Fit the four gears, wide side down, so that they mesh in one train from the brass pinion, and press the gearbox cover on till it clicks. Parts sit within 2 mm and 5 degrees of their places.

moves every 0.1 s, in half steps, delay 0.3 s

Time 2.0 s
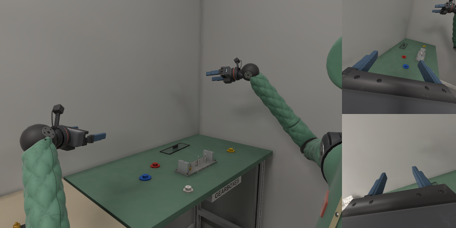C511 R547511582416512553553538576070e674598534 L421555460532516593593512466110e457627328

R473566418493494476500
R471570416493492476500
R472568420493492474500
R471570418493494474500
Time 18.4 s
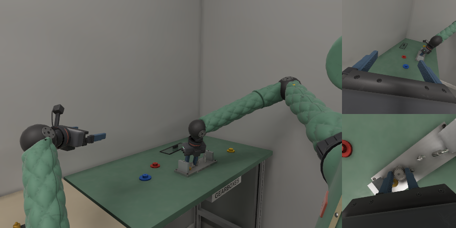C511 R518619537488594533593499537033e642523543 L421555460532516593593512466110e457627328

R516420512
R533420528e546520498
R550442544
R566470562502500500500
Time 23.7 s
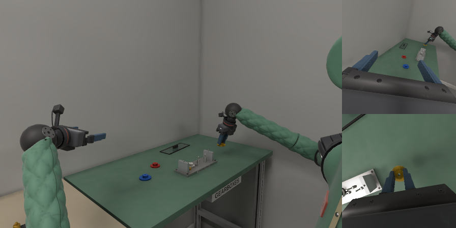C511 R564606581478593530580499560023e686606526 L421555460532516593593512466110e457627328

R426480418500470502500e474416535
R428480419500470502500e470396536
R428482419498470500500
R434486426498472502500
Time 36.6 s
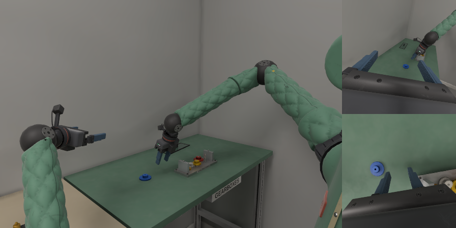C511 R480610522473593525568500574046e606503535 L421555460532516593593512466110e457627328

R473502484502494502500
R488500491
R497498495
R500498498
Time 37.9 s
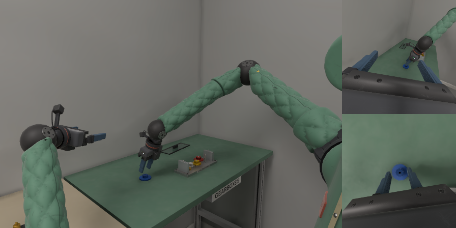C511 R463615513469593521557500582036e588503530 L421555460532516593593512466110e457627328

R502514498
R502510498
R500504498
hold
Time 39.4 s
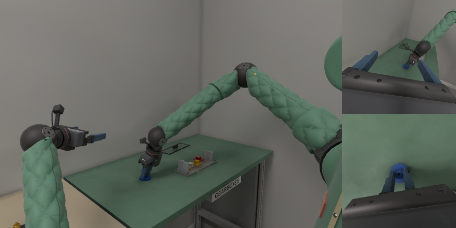C511 R463623513469593521557500582023e585505531 L421555460532516593593512466110e457627328

R517432506
R536430514
R556436526e568502519
R575456539500498500500
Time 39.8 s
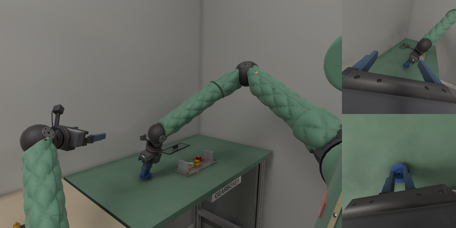C511 R463617513469593521557500582023e588503531 L421555460532516593593512466110e457627328

R586478545
R590488546
R592492547500498498500
R590494546
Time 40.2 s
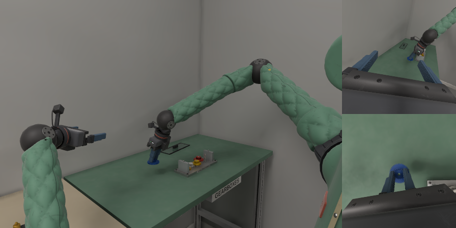C511 R475605519469593521556500583023e606502534 L422555460532516593593512466110e457627328

R588494546e594556518
R590494546e599570517
R592496549500498498500
R590496546
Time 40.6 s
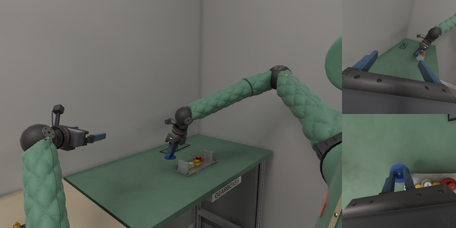C511 R495603530469593520555500583023e630510539 L422555460532516593593512466110e457627328

R583494543
R575494539
R568496533
R561496530502500500500
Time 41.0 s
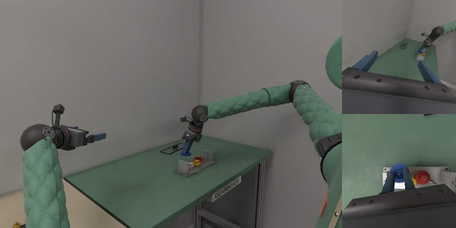C511 R514603541469593520554501584023e656530542 L422555460532516593593512466110e457627328

R559498529e536634485
R557500529500500498500e529606482
R544506522e518566485
R524510511e506530493
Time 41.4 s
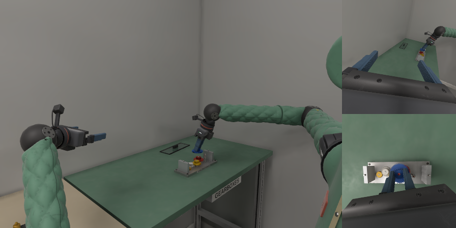C511 R529603548468593520554501584023e673564540 L422555460532516593593512466110e457627328

R511510505e502502498
R506506501e500490502
hold
hold
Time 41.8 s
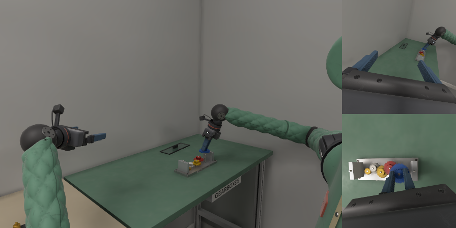C511 R538605553469593519554501584023e677585536 L421555460532516593593512466110e457627328

hold
R501496496
hold
hold
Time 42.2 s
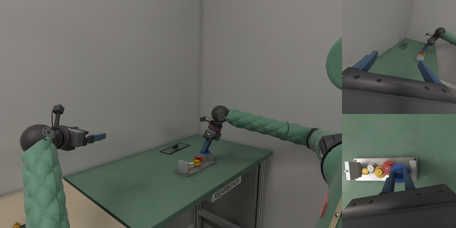C511 R539606554469593520554500584023e678586536 L421555460532516593593512466110e457627328

R501500494502498500500
R501506494
R503508495
R503508497
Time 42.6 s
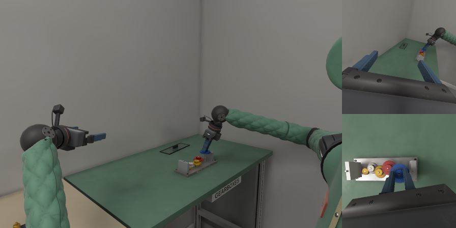C511 R539606554469593520554500584023e678586536 L421555460532516593593512466110e457627328

R501512496
R500516498
R502518498
R503514497
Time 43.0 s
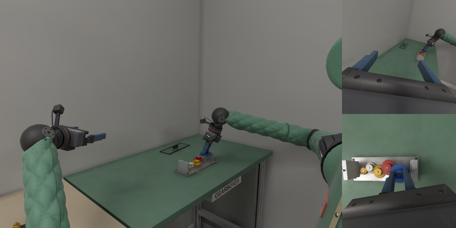C511 R539609553469593520553500585023e679587535 L422555460532516593593512466110e457627328

R501506496
hold
hold
R502498498500500502510
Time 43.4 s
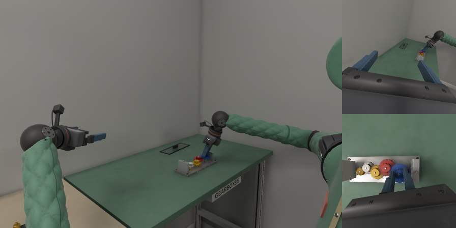C511 R539613553469593520553500585023e679589535 L421555460532516593593512466110e457627328

hold
hold
hold
R501494496
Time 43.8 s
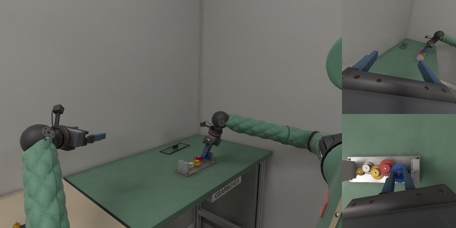C511 R539613553468593520553500585026e679590534 L421555460532516593593512466110e457627328

R501484496
R500472498500500500535
R496460507
R491454525
R478456563506502499500
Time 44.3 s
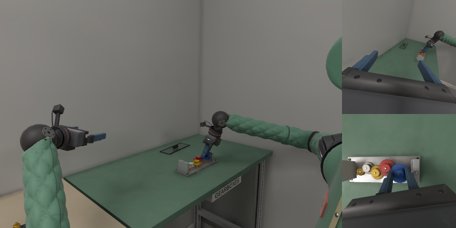C511 R539612553468593520553500585033e679590534 L421555460532516593593512466110e457627328

R465482576504502499500
R454496578502504498500
R453500576e444314521
R452500580502504500500e428326513
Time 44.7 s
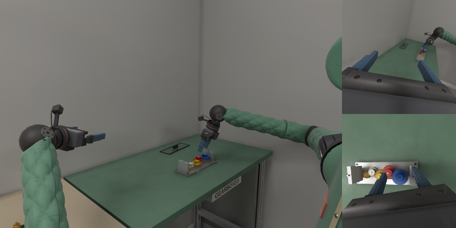C511 R535605559468593519554501584068e676581537 L421555460532516593593512466110e457627328

R449502585502504502500e412354510
R448502591502504502500
R447506593502504502500
R448504591502504500500
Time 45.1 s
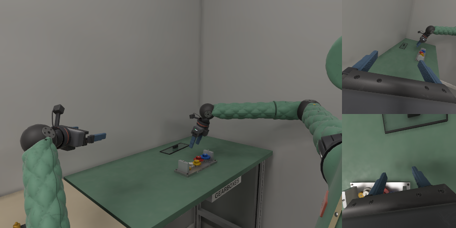C511 R526606575469593521556500583068e666547542 L421555460532516593593512466110e457627328

R446504591502504500500
R447502585502504502500
R452502578502504502500
R464502560
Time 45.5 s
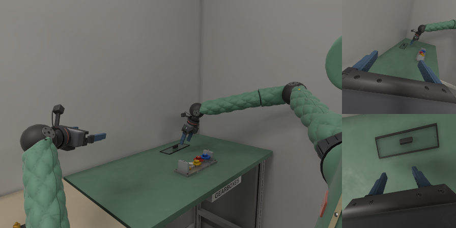C511 R513608598470593522559500581068e647528543 L421555460532516593593512466110e457627328

R475500542502502500500
R489500522
R497498505
R502498498
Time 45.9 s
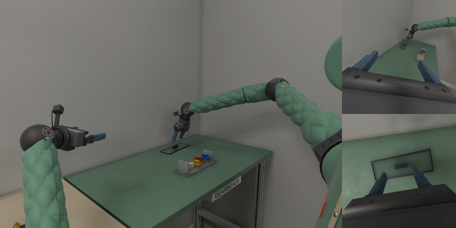C511 R502609616470593523560500580068e628524544 L421555460532516593593512466110e457627328

hold
hold
R501506496
R501518494
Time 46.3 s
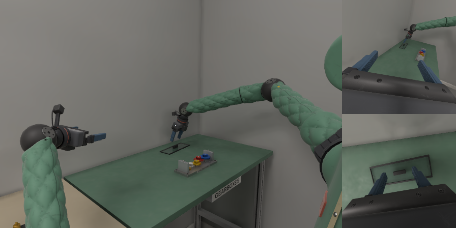C511 R501610619470592523561500579068e625524544 L422555460532516593593512466110e457627328

R501530494500502500500
R503536495
R503534495
R501524494
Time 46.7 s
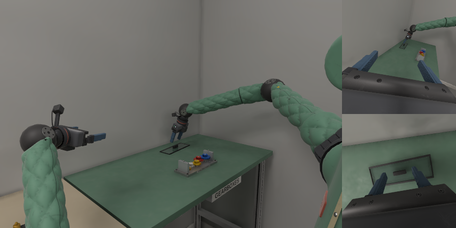C511 R500613619470592523561500579068e624525544 L421555460532516593593512466110e457627328

R501516494
R503512497
hold
R502498498
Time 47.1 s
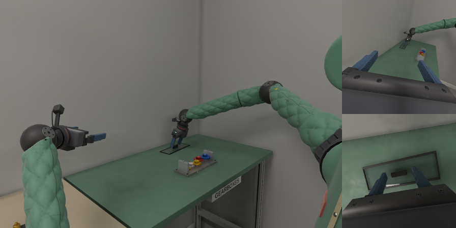C511 R501621618470593524562500579068e622527545 L421555460532516593593512466110e457627328

R501496496500500500460
R501496496500500500460
R501496496500500500460
R503496497500500500460
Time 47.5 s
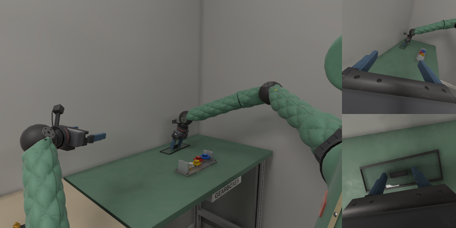C511 R501623618470592524562500579068e622528545 L422555460532516593593512466110e457627328

R502496498500500502490
R502496498500500502490
R503494497500500500490
R503486497
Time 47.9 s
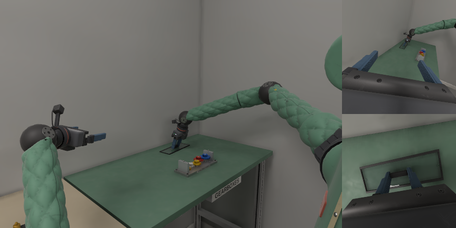C511 R500623618470592523562500579043e622528545 L421555460532516593593512466110e457627328

R503474495
R506458481
R512450462500502500500
R524456438500504500500
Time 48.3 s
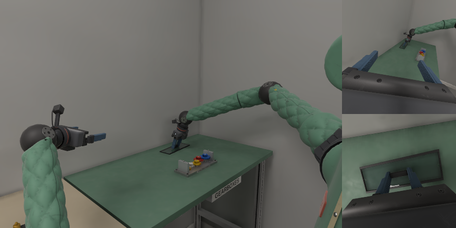C511 R501623618470592523562500579043e622528545 L421555460532516593593512466110e457627328

R530466417500504500500
R535474405500504500500
R535476403
R538478402498504500500
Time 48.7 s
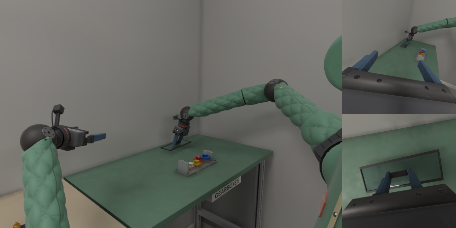C511 R503615610470592524563500578043e630525544 L422555460532516593593512466110e457627328

R535478403498504500500
R536476401500504500500
R536476401500504498500
R538478400498504498500
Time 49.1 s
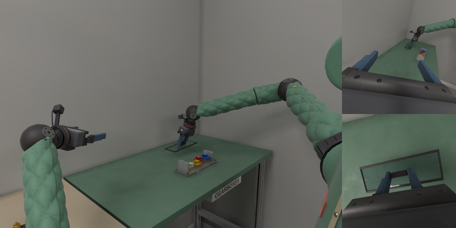C511 R510610590470592525565500576043e645525542 L422555460532516593593512466110e457627328

R537478404498504500500
R537478406498504500500
R535480405
R530484420500504498500
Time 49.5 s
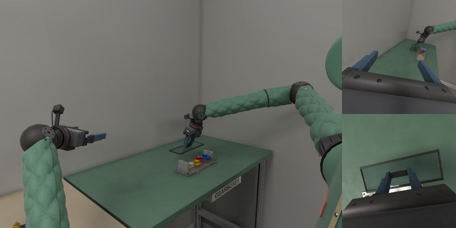C511 R518605569471592526567500574043e658530541 L422555460532516593593512466110e457627328

R526490436
R518500457
R511510476
R508510490
